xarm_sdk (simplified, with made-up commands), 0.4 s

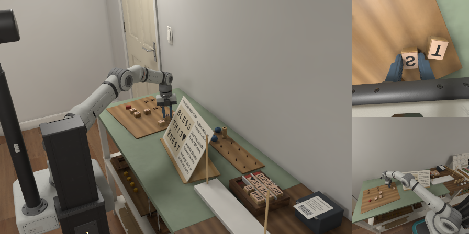R 466 -611 34, 0 0 -100, -34 -94 0, 27. Base. Camera -1253 73 978, 82 -35 -46, -42 -91 -5
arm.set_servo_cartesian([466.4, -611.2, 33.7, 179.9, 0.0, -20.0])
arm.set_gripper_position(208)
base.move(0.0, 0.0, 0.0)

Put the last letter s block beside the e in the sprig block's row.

arm.set_servo_cartesian([464.7, -612.5, 71.5, 179.9, 0.0, -20.0])
arm.set_gripper_position(0)
base.move(-0.1, 0.0, 0.0)
